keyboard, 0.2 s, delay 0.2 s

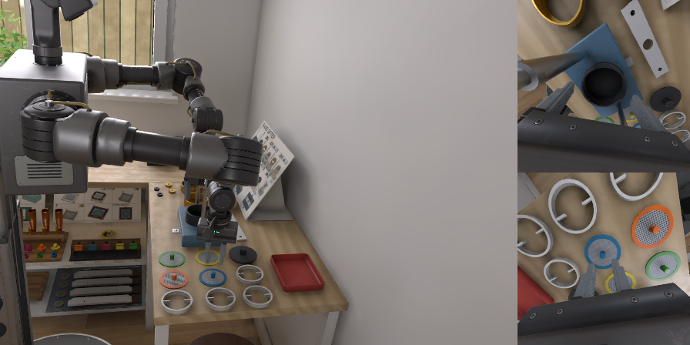R -37 732 1049, 0 100 0, -100 0 1, 29. L -113 681 1297, 0 100 0, 86 0 -50, 102. Base. Camera 1556, 5 39 92, 99 -13 0

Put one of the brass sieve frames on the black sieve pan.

L> a9 r25 w36
